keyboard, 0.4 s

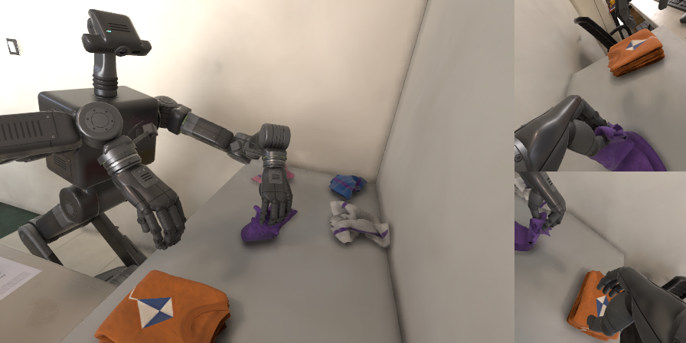R -160 341 454, 0 100 0, 93 0 -38, 50, tips 15 14 124, 21 79 125, 4 79 125, -12 79 122, -28 81 110. L 59 403 618, 0 100 1, -9 -1 100, 3, tips 15 -30 125, 25 -47 125, 3 -49 127, -12 -47 122, -28 -49 109. Base. Camera 1304, 4 40 92, 100 -9 0

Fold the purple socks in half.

R> x1 L> a1 r11 w17 e4 x3
